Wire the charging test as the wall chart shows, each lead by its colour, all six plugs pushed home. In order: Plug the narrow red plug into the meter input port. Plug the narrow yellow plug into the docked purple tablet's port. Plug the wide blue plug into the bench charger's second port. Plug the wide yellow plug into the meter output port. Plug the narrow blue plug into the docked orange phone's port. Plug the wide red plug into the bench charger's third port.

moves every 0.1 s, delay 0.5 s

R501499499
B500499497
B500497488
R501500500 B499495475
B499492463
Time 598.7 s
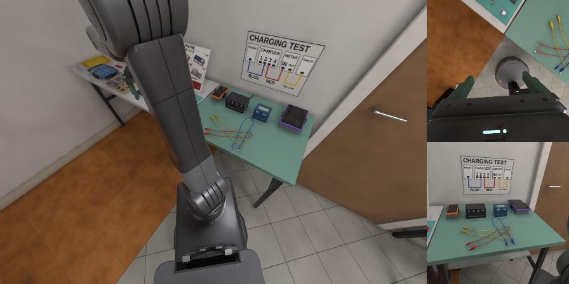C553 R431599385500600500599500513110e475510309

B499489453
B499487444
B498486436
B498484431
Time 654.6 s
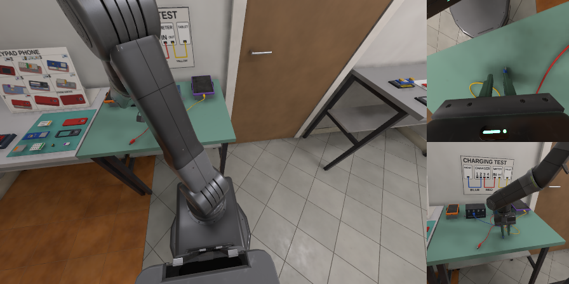C553 R437638373510599500401510507022e465514317

R490502501500500500500
R494503501500500495489
R497503500500500495500
R498503500500500496500
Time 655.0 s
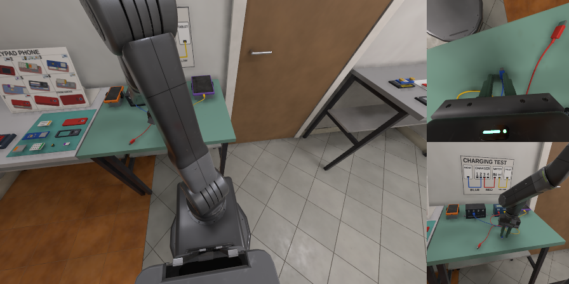C553 R435640373478597502403478507023e471513316

R498504500500500493500
R498504500499500489500
R499504500499500489500
R499504500500500492494
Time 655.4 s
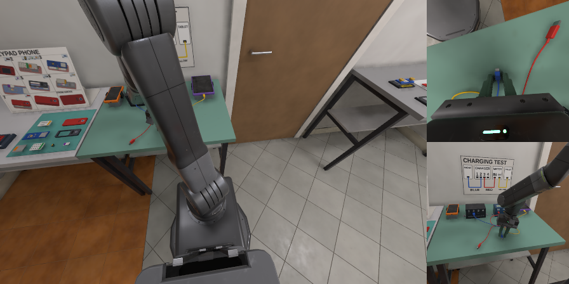C553 R432640373483599502402483507022e469513316

R499502500500500496494
R499501499500500500494
hold
hold
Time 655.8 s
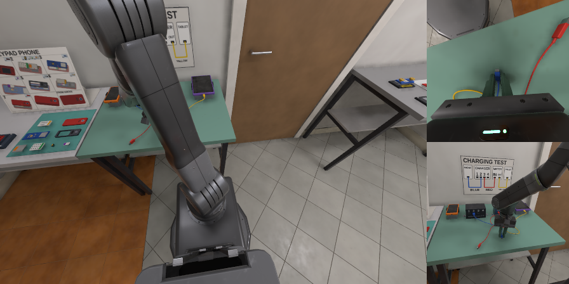C553 R432641373497600500400497507012e465515318

R500497500
R499492500500501500500
R496484501500505500500
R491478503500511500500
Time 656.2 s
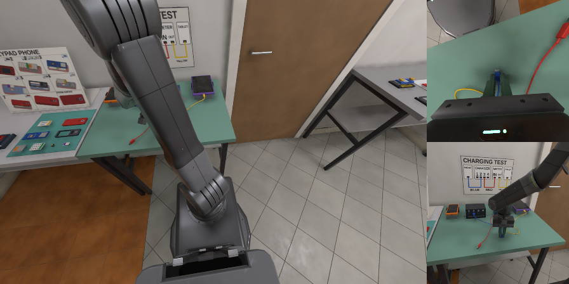C553 R432641373500600501400500507011e464515318

R484475506500519500500
R476476509500527500500
R470482511500533500500
R467488512500537500500
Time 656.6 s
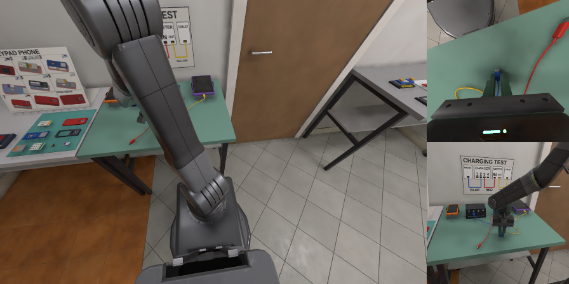C553 R431636373500600500401500513011e465514316

R465494513500538501500
R465498513500539501500
R466500513500539500500
R466500513500539500500
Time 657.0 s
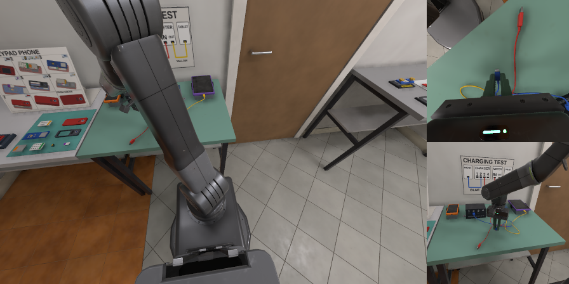C553 R419627378501600501416500554011e464514316

R465500512500539501500
R466500512500539501500
R466500513500539501500
R465500513501539501500
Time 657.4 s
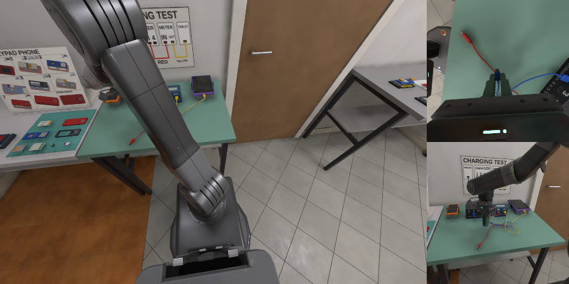C553 R405627383501600500454500589011e454519321

R466500512501538500500
R466499512500538500500
R466499513500539501500
R466500513500539501500
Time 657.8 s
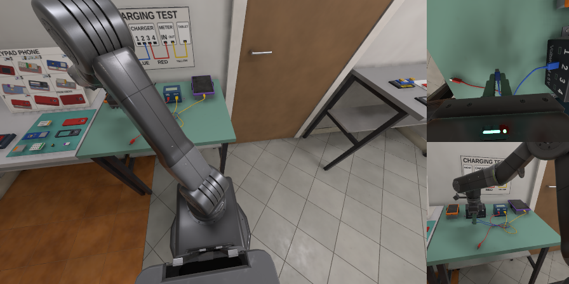C553 R387627389500600500520500598011e444526327

R466500512500539501500
R467501513501537500500
R472502515501531500500
R478504516500525501500
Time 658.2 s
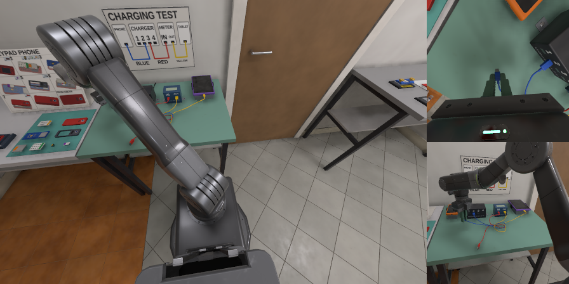C553 R374627395501600500566500575011e433535332

R486505516500516501500
R492505515500508501500
R496504511
R499503507500501500500
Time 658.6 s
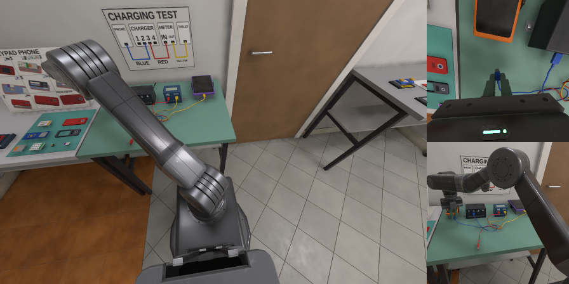C553 R359628401501600500595499530011e423547337

R501501503
hold
hold
hold
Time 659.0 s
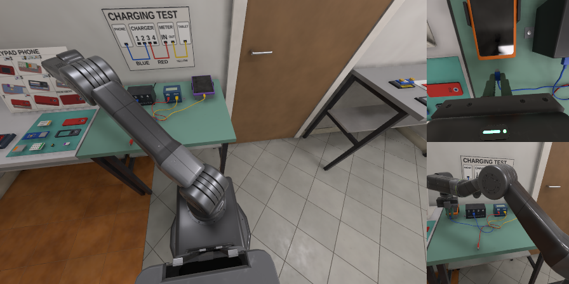C553 R354631408500600500599500514011e419556342

R501498502501500500500
R502498504
R502499505
R501499505
R500499504
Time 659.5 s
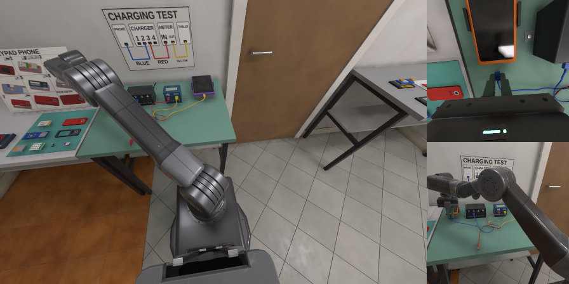C553 R354631409500600500599500514011e418557343

R500498503
R500498504
R500498505
R500498507501500501500
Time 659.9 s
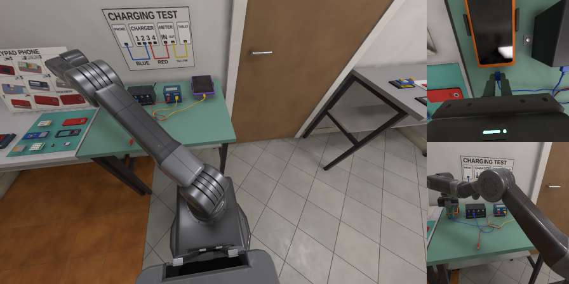C553 R355631411500600500599500514011e418559344

R500499508
R500499507
hold
R501499501
